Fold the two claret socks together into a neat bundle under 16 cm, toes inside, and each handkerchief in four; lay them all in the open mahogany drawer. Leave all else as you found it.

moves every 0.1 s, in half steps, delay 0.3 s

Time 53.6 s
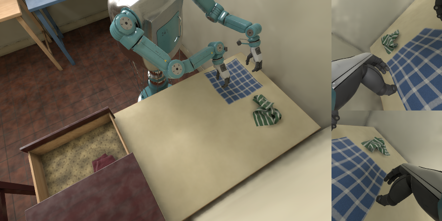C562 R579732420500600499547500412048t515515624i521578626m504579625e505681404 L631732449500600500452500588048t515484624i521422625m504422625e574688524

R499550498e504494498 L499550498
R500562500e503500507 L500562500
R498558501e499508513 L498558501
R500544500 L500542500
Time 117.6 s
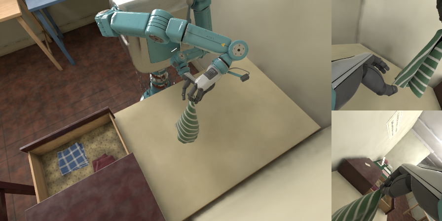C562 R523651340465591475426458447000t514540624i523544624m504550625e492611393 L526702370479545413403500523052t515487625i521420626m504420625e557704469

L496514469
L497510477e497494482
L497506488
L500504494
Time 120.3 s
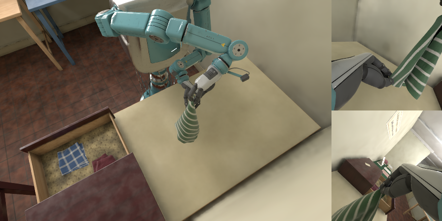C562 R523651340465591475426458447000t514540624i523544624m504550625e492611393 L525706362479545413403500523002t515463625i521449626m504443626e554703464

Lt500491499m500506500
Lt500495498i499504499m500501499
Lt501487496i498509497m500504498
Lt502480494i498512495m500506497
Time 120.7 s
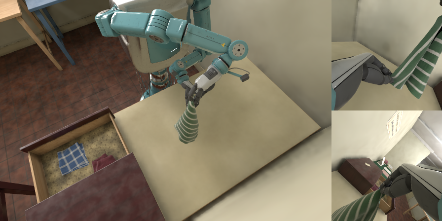C562 R523651340465591475426458447000t514540624i523544624m504550625e492611393 L525706362479545413403500523000t515461626i522449626m504449626e554703464

Lt502476492i498514494m500507497
Lt503477492
hold
hold
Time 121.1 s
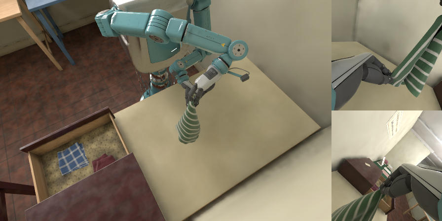C562 R523651340465591475426458447000t514540624i523544624m504550625e492611393 L525706362479545413403500523000t514459626i522450626m504449626e554703464

hold
hold
hold
hold
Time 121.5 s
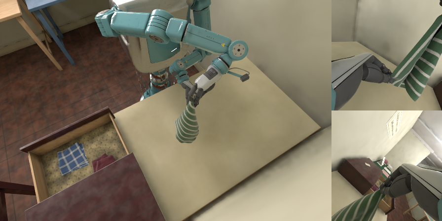C562 R523651340465591475426458447000t514540624i523544624m504550625e492611393 L525706362479545413403500523000t515458626i523450626m503450626e554703464

hold
hold
hold
hold
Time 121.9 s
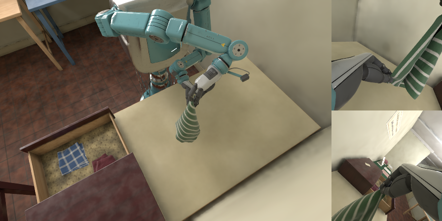C562 R523651340465591475426458447000t514540624i523544624m504550625e492611393 L525706362479545413403500523000t515458626i523450626m503450626e554703464

hold
hold
hold
hold
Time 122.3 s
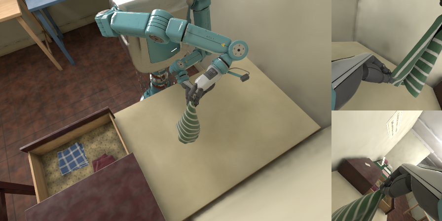C562 R523651340465591475426458447000t514540624i523544624m504550625e492611393 L525706362479545413403500523000t515458626i523450626m503450626e554703464

hold
hold
hold
hold
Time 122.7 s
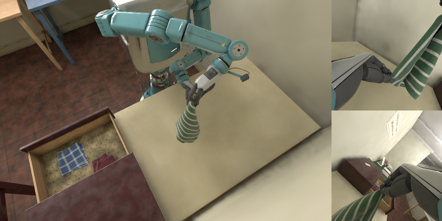C562 R523651340465591475426458447000t514540624i523544624m504550625e492611393 L525706362479545413403500523000t515458626i523450626m503450626e554703464

R499502498502498499500 L509496501504504498500
R497504497504494498500 L519490503507508495500
R493506494507490495500e473476476 L533484506511514491500
R491510493508484493500e458468465 L543478506515520490500
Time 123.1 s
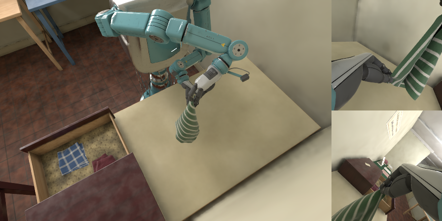C562 R523651340465591476427458447000t514540624i523544623m504550625e492610393 L525706362479545413403500524000t515458626i523450626m503450626e555703464

R489512489510480492500e454470461 L552472507518524486500
R487512490512480493500e451478459 L557470507520524485500
R488514492514480492500e448486458 L559466508520526485500
R488518492513480490500e450492458 L559464506520526485500
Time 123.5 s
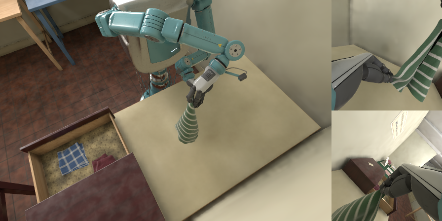C562 R522653339471593477430463438000t514540624i523544624m504550625e484605387 L532703363472555421406504535000t515458626i523450626m503450626e567699465

R488522492511480491500e453500459 L556460505520526485500m501507496
R487528495511480491500e450502462 L555456503520526485500
R488528496511480491500 L556456501520526485500
R490528497511480491500 L555456502520526485500
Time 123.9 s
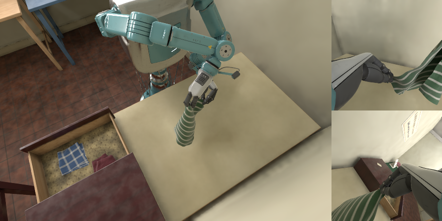C562 R520656337480596482439473426000t514540624i523544623m504550625e474603378 L544696365466569436415508553000t514458626i523450626m503450626e583688464

R493528499512478493500 L552456500520526485500
R496528500512478493500 L549456497520526485500
R498528501511480491500 L545454495520526485500
R501528502511480491500 L541456494522524485500
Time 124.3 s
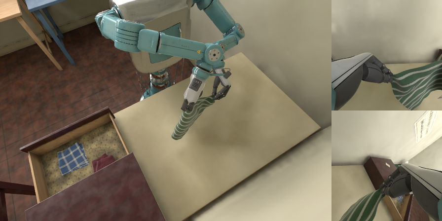C562 R518663336490599488451485414000t514540624i523544623m504551625e465603372 L557686366464582456430507571000t514457625i523450626m503449626e595675463

R503528501512480493500 L538458493520524485500
R503526501512482493500 L535462495516522487500
R503518501509488494500 L526472496513516490500
R501510502505492496500 L516482498509510494500e508470493
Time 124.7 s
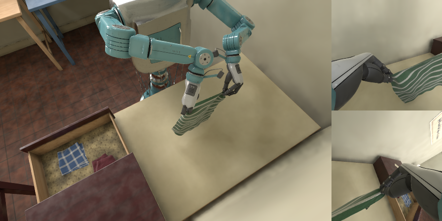C562 R518669337496600495463494407000t514540624i523544623m504551625e458605368 L565678366467590473443504582000t514457625i523450626m503449626e600663459

R498506501 L509492501e506484498
hold
L503502501502500499500
hold
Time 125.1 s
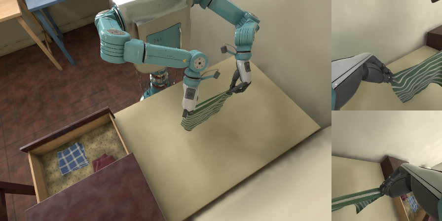C562 R519672338500600500471500404000t515539625i523544624m504551625e455606366 L570672365469594484452500588000t514457625i523450626m503449626e601657456

hold
hold
hold
hold
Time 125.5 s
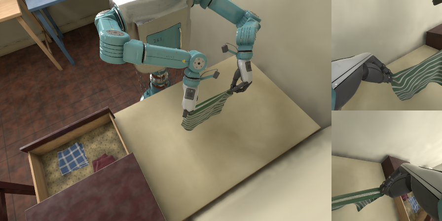C562 R519672338501600500471501404000t515539625i523544624m504551625e455606366 L570672366470594485453499588000t514457625i523450626m503449626e601657456

hold
hold
hold
hold
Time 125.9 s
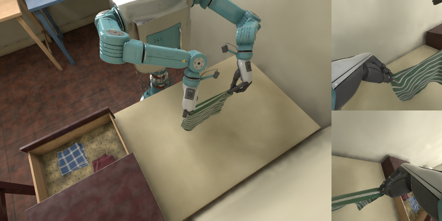C562 R519672338501600500471501404000t515539625i523544624m504551625e455606366 L570672366470594485453499588000t514457625i523450626m503449626e601657456

hold
hold
hold
hold
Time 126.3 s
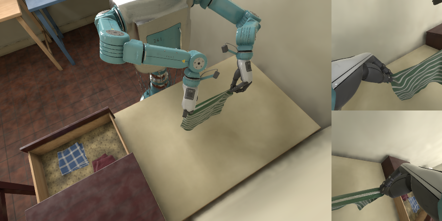C562 R519672338501600500471501404000t515539625i523544624m504551625e455606366 L570672366470594485453499588000t514457625i523450626m503449626e601657456

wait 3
R493502492498496501500 L500504496
R490502485498488501500e486494497 L497506488
R482504473499480503500 L490508476
R479506463501472502500 L485508467
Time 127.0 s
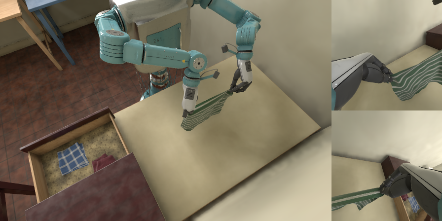C562 R519673337501600500474500404000t515539625i523544624m504551625e454606366 L570672365469594485453499588000t514457625i523450626m503449626e601657456

R476508456501466502500 L482510462499498498500
R473510455498464501500 L481510458
R473510455498462501500 L481512458
R473510455498462501500 L481512458
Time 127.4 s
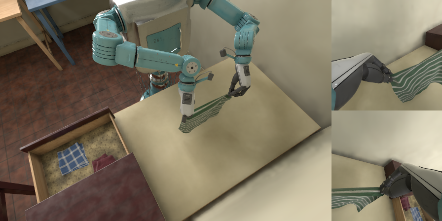C562 R515674330500600501495501400000t515539625i523544624m504551625e447607364 L566674358470594484453500588000t514457625i523450626m503449626e597657450

R472510453499462503500e451510492 L483510457
R472510453499462503500 L483510457
R473508455500462500500 L483512459
R471510456500464500500 L482514460497498499500
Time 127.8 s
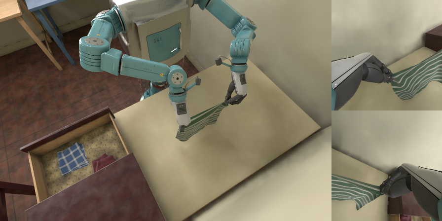C562 R511676321500600500523500403000t516539625i523545624m504550625e436610361 L561676349470594485453499588000t514457625i523450626m503449626e591657443

R471514460498466501500 L484516466
R473522472499470503500 L487522479497498499500
R478534500499478503500 L490536508495498498500
R482546531499486503500 L494548539494498496500
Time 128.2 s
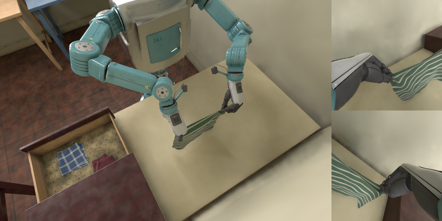C562 R507678314501600500545500411000t517540624i524547624m504549625e427614360 L557678341470594484453500588000t514457625i523450626m503449626e585656436

R486552562t499515494e477508501 L497552568491498495500
R487552579e481504501 L501552586490500496500
R488550587 L501550597490500496500
R488546591 L498546600491500495500
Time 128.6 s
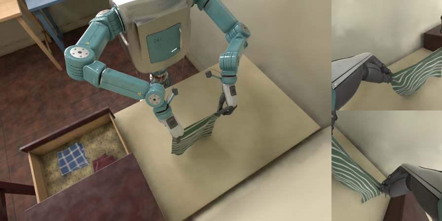C562 R504686320500600500555500417000t518541624i524548625m504549624e422617360 L555686348473594480452505588000t514457625i523450626m503449626e588664442

R488546593 L498546600491498495500e535534592
R489544591 L498546600490498496500e530528594
R489550589 L499550598491500495500e522526597
R490556586 L497554594491500495500e513524596
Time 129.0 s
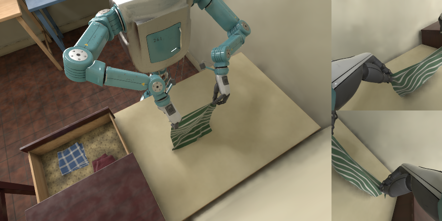C562 R503697343500600500555500417000t518542624i524548625m504549624e421620359 L554697370477593471453515587000t514457625i523450626m503449626e595672461

R490564582 L498562590491498495500e507522597
R489568578 L499566587491500495500e502518596
R490570575 L498568585491500495500e498512596
R490572575 L498570585491500495500e493508594
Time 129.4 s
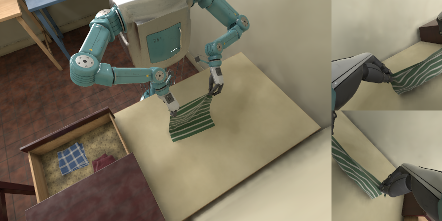C562 R502707359500600500555500417000t518542624i524548625m504549624e425627358 L553707386480592466453521586000t514457625i523450626m503449626e598678480

R489574574 L497572583491500495500e489504591
R491576573 L498574581492500497500e486502583
R490576571498500501500 L499574578492498497500e483500576
R489578569 L498576579492498497500e480498568
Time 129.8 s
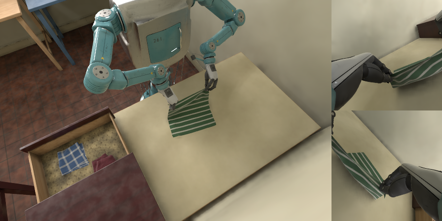C562 R501721376500600500555500417000t518542624i524548625m504548624e435640358 L552722403483590460455529584000t514457625i523450626m503449626e597680499

R490576567e525594529 L497574577491500495500e479498560
R490570560 L496568571492500497500
R490554545 L498552553495500498500
R492536527 L500534537
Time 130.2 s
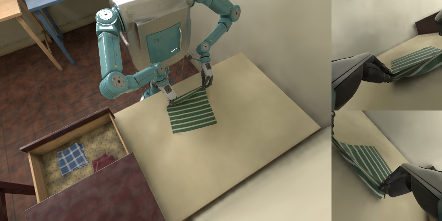C562 R500738393500600500555500417000t518542624i524548625m504548624e443657362 L552739420487588454455536582000t514457625i523450626m503449626e593681513

R494520511 L502516521497500499500
hold
hold
hold
